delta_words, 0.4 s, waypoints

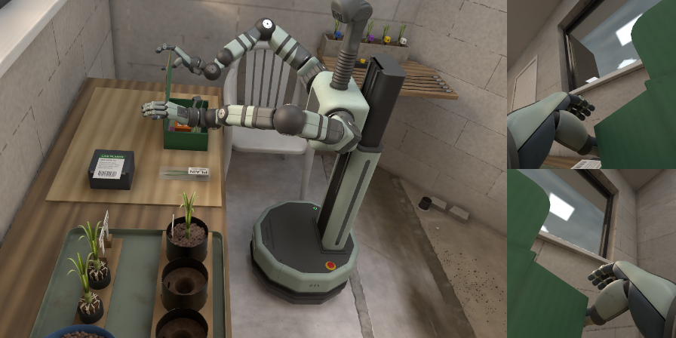R -269 697 1499, -92 33 -20, -39 -77 50, 55, tips 12 5 104, 17 74 106, 3 73 105, -10 74 102. L -235 699 1111, -94 35 5, 32 77 56, 54, tips 11 -7 105, 18 -74 106, 4 -74 105, -10 -74 102. Base. Camera 903, 8 62 78, 99 -13 0

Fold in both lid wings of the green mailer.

R right 40 near 24 tipaway 0 open 1t502498500i500500500m500500501r500500500 L right 34 up 1 away 30 tipaway 0 open 3t502503500i500501500m500500500r500499500
